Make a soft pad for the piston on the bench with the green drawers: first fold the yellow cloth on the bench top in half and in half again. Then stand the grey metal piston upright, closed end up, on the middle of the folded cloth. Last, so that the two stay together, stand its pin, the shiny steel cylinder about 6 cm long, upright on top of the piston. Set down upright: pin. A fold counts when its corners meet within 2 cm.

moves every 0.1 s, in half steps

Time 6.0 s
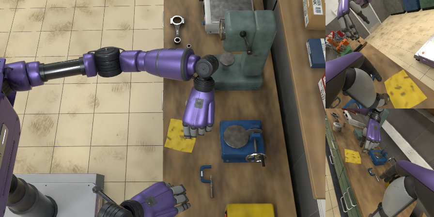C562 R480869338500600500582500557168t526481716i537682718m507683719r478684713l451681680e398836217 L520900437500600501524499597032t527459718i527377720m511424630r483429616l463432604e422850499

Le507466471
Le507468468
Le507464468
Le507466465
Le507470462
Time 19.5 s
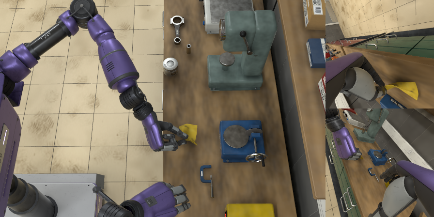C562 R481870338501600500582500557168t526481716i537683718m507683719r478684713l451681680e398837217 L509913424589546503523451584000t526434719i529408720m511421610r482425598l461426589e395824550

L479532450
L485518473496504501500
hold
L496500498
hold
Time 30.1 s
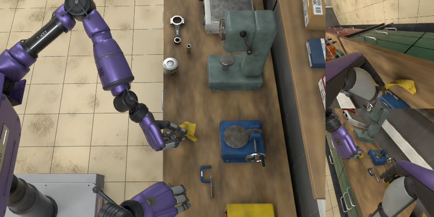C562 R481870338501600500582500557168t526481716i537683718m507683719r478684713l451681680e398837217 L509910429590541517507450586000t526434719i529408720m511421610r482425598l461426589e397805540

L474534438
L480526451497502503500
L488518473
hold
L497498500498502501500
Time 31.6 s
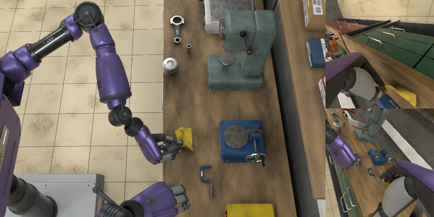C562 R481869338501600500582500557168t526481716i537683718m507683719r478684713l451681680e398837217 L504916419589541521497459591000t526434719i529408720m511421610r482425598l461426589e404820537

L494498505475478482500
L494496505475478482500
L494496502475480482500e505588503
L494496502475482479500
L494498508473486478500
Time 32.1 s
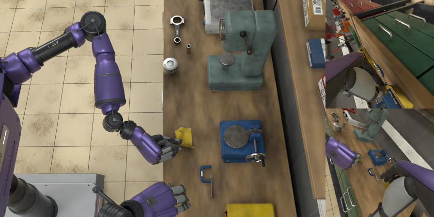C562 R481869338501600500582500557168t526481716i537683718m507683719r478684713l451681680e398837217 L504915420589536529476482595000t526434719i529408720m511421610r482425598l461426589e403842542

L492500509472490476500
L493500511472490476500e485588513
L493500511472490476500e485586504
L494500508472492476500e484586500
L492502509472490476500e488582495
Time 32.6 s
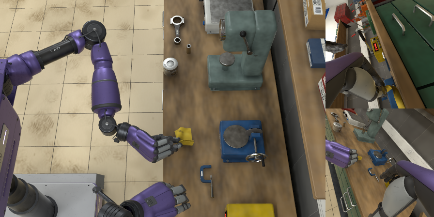C562 R481869338501600500582500557168t526481716i537683718m507683719r478684713l451681680e398837217 L503914423591528530465517592000t526434719i529408720m511421610r482425598l461426589e398863547

L493502511472490476500e490578488
L493500511472488479500
L493500511471486485500
L493498511470486489500
L495500510469486492500e501550473
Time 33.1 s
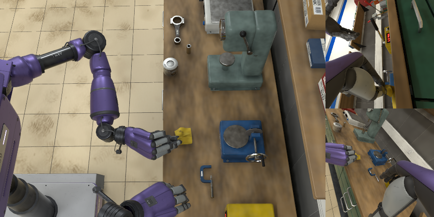C562 R481869338501600500582500557168t526481716i537683718m507683719r478684713l451681680e398837217 L502914426592524532460544580000t526434719i529408720m511421610r482425598l461426589e394880546

L495498510469484492500e504546471
L496498511469484495500e504548468
L495500512469484495500e501548467
L495500512468484493500e501548467
L493498511468484493500e502546465
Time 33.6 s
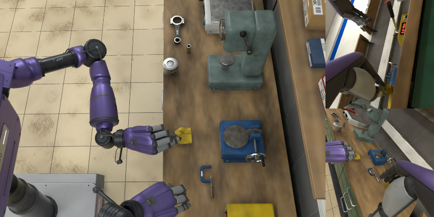C562 R481869338501600500582500557168t526481716i537683718m507683719r478684713l451681680e398837217 L501915430588532535453570554000t526434719i529408720m511421610r482425598l461426589e393891541

L493498511469484495500e503546463
L496498511472484495500e503540463
L495500510479486494500
L497496505488490495500
L496500501
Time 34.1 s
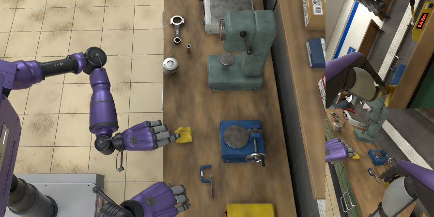C562 R481869338501600500582500557168t526481716i537683718m507683719r478684713l451681680e398837217 L500915433585537537451581531000t526434719i529408720m511421610r482425598l461426589e392900535

L497498500499498498500
L497498500
hold
hold
hold
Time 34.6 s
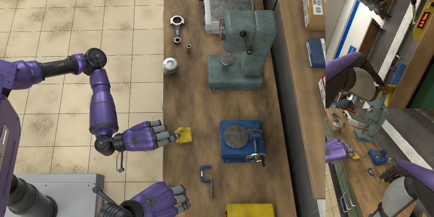C562 R481869338501600500582500557168t526481716i537683718m507683719r478684713l451681680e398837217 L500915433585537537451582530000t526434719i529408720m511421610r482425598l461426589e392900535

L499496498
hold
hold
L498498501
hold
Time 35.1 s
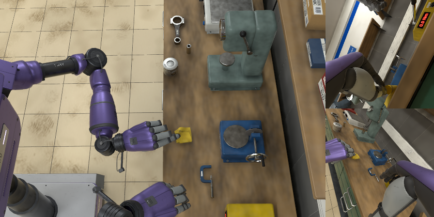C562 R481869338501600500582500557168t526481716i537683718m507683719r478684713l451681680e398837217 L500915432585537537451582530000t526434719i529408720m511421610r482425598l461426589e392900534

hold
L500496503494500500500
L502494509487502500500
L506494516481502503500
L508494519477504504500e490498516
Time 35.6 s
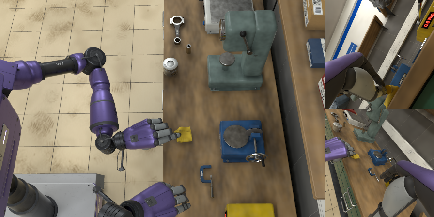C562 R481869338500600500582500557168t526481716i537683718m507683719r478684713l451681680e398837217 L501915434585541533451584523000t526434719i529408720m511421610r482425598l461426589e390901537

L508494519474504503500e490496516
L510492521474502503500e487500516
L510494521476502502500e488502513
L511496522479500502500e489502512
L512498521481500503500e492500509
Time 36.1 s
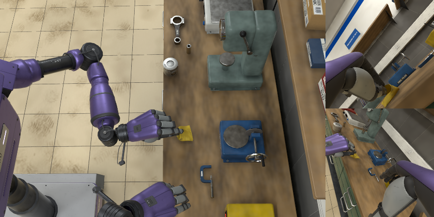C562 R481869338501600500582500557168t526481716i537683718m507683719r478684713l451681680e398837217 L504915439584551520448585504000t526434719i529408720m511421610r482425598l461426589e386900543

L511500519484500503500
L511500519487498503500
L510500518490498503500
L505500509494500502500
L500498503
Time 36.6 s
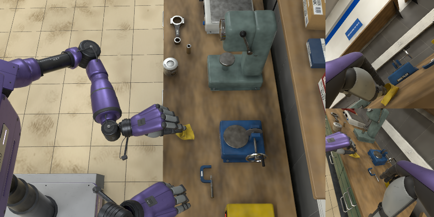C562 R481869338501600500582500557168t526481716i537683718m507683719r478684713l451681680e398837217 L508916443582556514444583494000t526434719i529408720m511421610r482425598l461426589e383899546

hold
hold
L496504498500496500500
L493508498497492500500
L492510496497490500500
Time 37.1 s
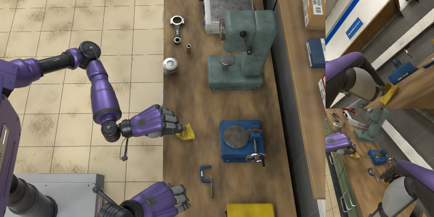C562 R481869338501600500582500557168t526481716i537683718m507683719r478684713l451681680e398837217 L507917443581556515444583492000t526434719i529408720m511421610r482425598l461426589e384900545

L490508495497490500500
L492508496498492501500
L490508495498492501500
L490508495500492500500
L490506495500492500500e517512470
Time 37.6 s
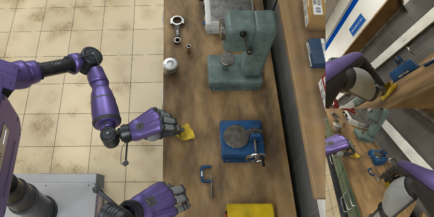C562 R481869338501600500582500557168t526481716i537683718m507683719r478684713l451681680e398836217 L505919442580557520445582486000t526433719i529408720m511421610r482425598l461426589e386905539

L490504495500492500500e518508469
L490502495501492502500
L490500495501492502500
L488498495500492500500
L490498495500492500500
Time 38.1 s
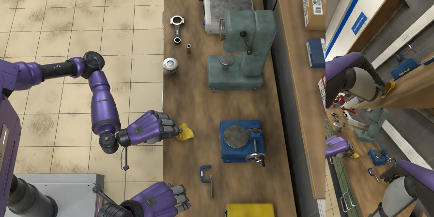C562 R481869338501600500582500557168t526481716i537683718m507683719r478684713l451681680e398837217 L503920441578557526446582482000t526433719i529408720m511421610r482425598l461426589e388907533

L490498495500492500500
L490498495500492500500
L488498495503492500500
L490498495503492500500
L492498494500492500500
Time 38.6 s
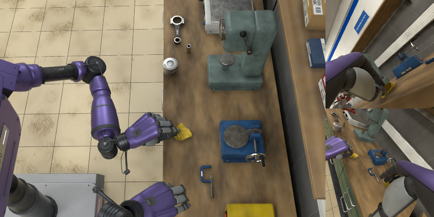C562 R481869338501600500582500557168t526481716i537683718m507683719r478684713l451681680e398837217 L500920441576557531447582478000t526433719i529408720m511421610r482425598l461426589e390910527

L493498498
hold
L497498500
hold
hold
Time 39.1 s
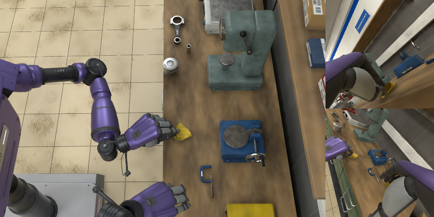C562 R481869338501600500582500557168t526481716i537683718m507683719r478684713l451681680e398837217 L500920440575557533448582477000t526433719i529408720m511421610r482425598l461426589e391911526

hold
hold
L499492498507504502500
L500488497513510502500
L500484497515514503500
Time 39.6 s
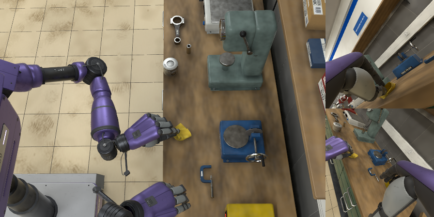C562 R481869338500600500582500557168t526481716i537683718m507683719r478684713l451681680e398837217 L500920440575557534447582481000t526433719i529408720m511421610r482425598l461426589e391909527

L500482500517516504500e501468533
L500482500517516504500e503464534
L502484499514516504500
L500484497514516504500
L502482499517516504500
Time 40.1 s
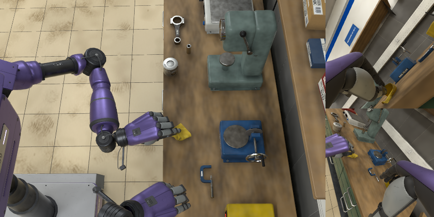C562 R481869338500600500582500557168t526481716i537683718m507683719r478684713l451681680e398837217 L501916440578554532442581504000t526433719i529408720m511421610r482425598l461426589e391901536

L500482497517516504500
L500482500515516503500
L503482500515518503500
L501482502517518504500e494456536
L503480503518520506500
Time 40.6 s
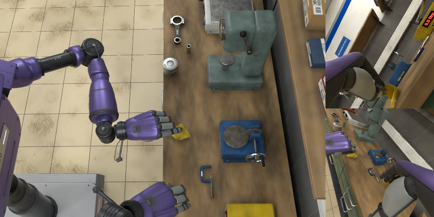C562 R481869338500600500582500557168t526481716i537683718m507683719r478684713l451681680e398837217 L502911439580552530441577526000t526434719i529408720m511421610r482425598l461426589e389891545

L505480506519522504500
L506480508519522504500
L506482508519522504500
L506480508519524504500
L506478508519524504500
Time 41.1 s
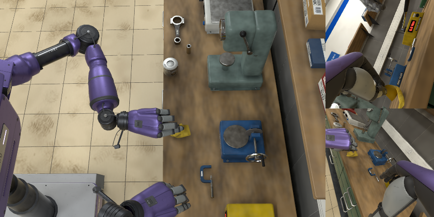C562 R481869338500600500582500557168t526481716i537683718m507683719r478684713l451681680e398837217 L505907440583550525445566552000t526433719i529408720m511421610r482425598l461426589e385878557

L508478509519522504500e486444536
L506480508519522504500
L506478508519522504500
L506478508519522507500
L508478506519522507500
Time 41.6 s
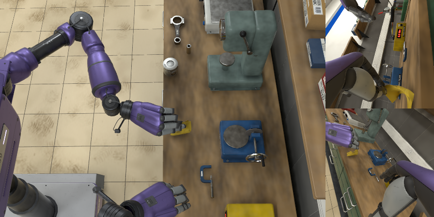C562 R481869338500600500582500557168t526481716i537683718m507683719r478684713l451681680e398837217 L507903442585548520454552572000t526434719i529408720m511421610r482425598l461426589e380863565

L508478506521522506500
L508478509519522504500
L509478511518522506500
L512478514518524506500e495436510
L514476517518524503500
